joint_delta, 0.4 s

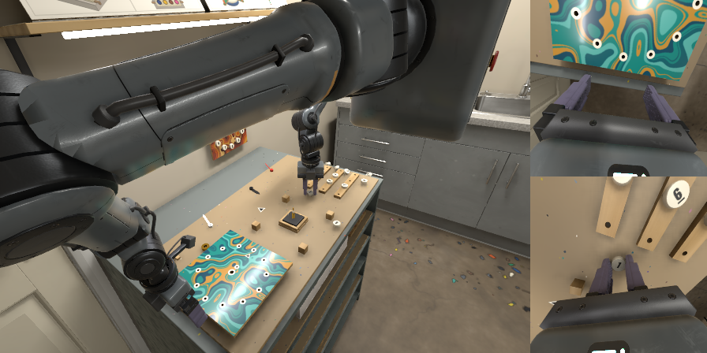R joints 72 33 -124 105 -51 -25 38, 323 -174 36, -1 0 -100, -87 -50 1, 26. L joints 78 79 -125 105 -42 -3 -159, 305 434 81, 0 -17 -98, -100 0 0, 94. Torso joints 766. Base. Camera -86 584 633, 55 -66 -52, -79 -61 -7

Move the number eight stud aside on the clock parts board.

R500500500501500499501510 B500500500
